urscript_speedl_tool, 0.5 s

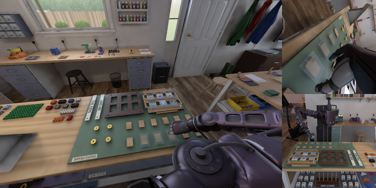R 185 503 262, -7 91 40, -99 0 -17, 43, tips 12 1 104, 13 77 105, 5 36 62, -8 34 56, -18 33 50. Base. Camera 566, 0 65 76, 100 0 0

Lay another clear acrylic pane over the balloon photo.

speedl(in_tool([0.011, 0.001, 0.010, 0.00, 0.00, 0.01]), a=5)
rq_move(119)
set_thumb([0.000, 0.000, 0.000])
set_index([0.000, 0.000, 0.000])
set_middle([0.000, 0.000, 0.000])
set_ring([0.000, 0.000, 0.000])
set_little([0.000, 0.000, 0.000])
set_base([0.000, 0.000, 0.000])
